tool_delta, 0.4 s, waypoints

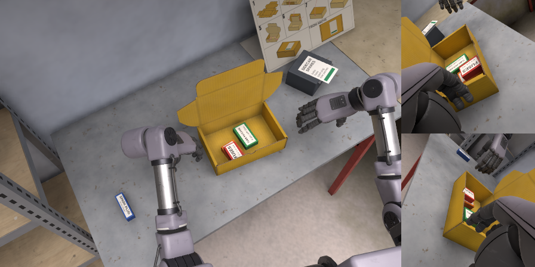R 285 910 536, -11 98 15, -99 -9 -10, 96, tips 15 -13 123, 26 106 124, 5 106 125, -16 106 122, -39 99 105. L -120 924 437, -5 100 -3, -85 -6 -53, 60, tips 15 -9 125, 24 -85 125, 5 -84 125, -14 -85 121, -36 -85 110. Base. Camera 1028, -7 86 50, 100 8 0

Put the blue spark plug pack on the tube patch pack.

R500500500500500500500t500500500i500500500m500500500r500500500l499503498 L487657510494500500499t500500500i500500500m500500500r500500500l500501500 B500500500
